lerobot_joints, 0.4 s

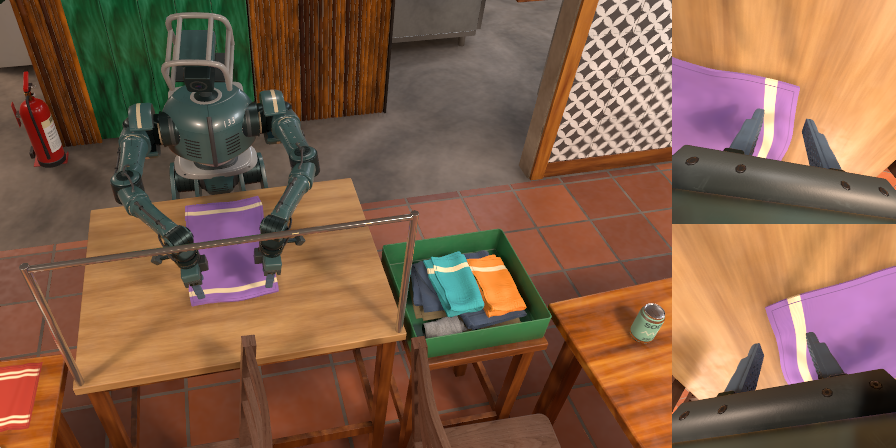R joints 94 8 -90 39 101 -93 -58, 611 -88 870, -7 13 -99, -100 0 7, 55. L joints 97 10 -97 40 108 -92 -60, 608 106 866, -9 -13 -99, 100 -1 -9, 50. Torso joints 255. Base. Camera 1833 23 2242, -70 16 -69, 21 98 1
{"right_j1.pos": 94.4, "right_j2.pos": 8.3, "right_j3.pos": -89.6, "right_j4.pos": 39.4, "right_j5.pos": 100.6, "right_j6.pos": -93.4, "right_j7.pos": -57.9, "right_grip.pos": 50, "left_j1.pos": 96.7, "left_j2.pos": 10.1, "left_j3.pos": -97.3, "left_j4.pos": 40.2, "left_j5.pos": 107.8, "left_j6.pos": -92.0, "left_j7.pos": -60.3, "left_grip.pos": 45, "t1.pos": 254.9, "forward.pos": 0.0, "left.pos": 0.0, "turn_left.pos": 0.0}

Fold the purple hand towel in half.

{"right_j1.pos": 90.6, "right_j2.pos": 7.6, "right_j3.pos": -89.7, "right_j4.pos": 38.1, "right_j5.pos": 98.7, "right_j6.pos": -90.2, "right_j7.pos": -59.1, "right_grip.pos": 47, "left_j1.pos": 92.9, "left_j2.pos": 9.1, "left_j3.pos": -97.3, "left_j4.pos": 37.9, "left_j5.pos": 106.0, "left_j6.pos": -89.7, "left_j7.pos": -61.9, "left_grip.pos": 45, "t1.pos": 254.9, "forward.pos": 0.1, "left.pos": 0.0, "turn_left.pos": 0.0}
